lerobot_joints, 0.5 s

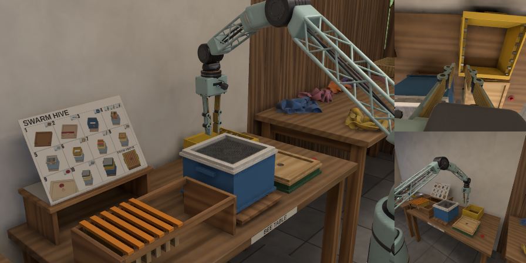R joints 11 53 68 0 60 -5, 974 -182 203, -3 0 -100, -11 -99 0, 34. Torso joints 85. Base. Camera -290 1264 874, 64 -69 -34, -73 -68 -1
{"j1.pos": 10.9, "j2.pos": 53.0, "j3.pos": 68.4, "j4.pos": -0.2, "j5.pos": 60.4, "j6.pos": -4.5, "grip.pos": 19, "t1.pos": 84.7, "forward.pos": 0.0, "left.pos": 0.0, "turn_left.pos": 0.0}

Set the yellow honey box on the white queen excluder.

{"j1.pos": 10.8, "j2.pos": 60.4, "j3.pos": 58.5, "j4.pos": 0.0, "j5.pos": 61.2, "j6.pos": -7.0, "grip.pos": 19, "t1.pos": 84.7, "forward.pos": 0.0, "left.pos": 0.0, "turn_left.pos": 0.0}
